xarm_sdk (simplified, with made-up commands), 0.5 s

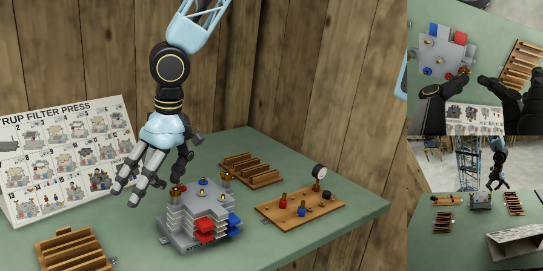R 505 492 1046, 0 0 -100, -60 80 0, 16, tips 0 -25 174, 30 119 162, 0 15 174, -30 120 161. Base. Camera -208 553 1481, 90 -18 -40, -17 -98 6
arm.set_servo_cartesian([504.9, 492.3, 1046.2, 180.0, 0.1, -143.0])
arm.set_gripper_position(91)
arm.move_thumb(0.0, -24.9, 173.7)
arm.move_index(30.3, 119.4, 161.5)
arm.move_middle(0.0, 14.8, 174.0)
arm.move_ring(-30.3, 120.0, 160.8)
base.move(0.0, 0.0, 0.0)

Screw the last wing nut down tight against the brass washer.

arm.set_servo_cartesian([517.4, 477.0, 1052.0, 180.0, 0.0, -94.0])
arm.set_gripper_position(145)
arm.move_thumb(0.0, -26.2, 175.6)
arm.move_index(30.3, 125.6, 156.8)
arm.move_middle(0.0, 23.8, 177.7)
arm.move_ring(-30.3, 125.1, 156.9)
base.move(-0.1, 0.0, 0.0)
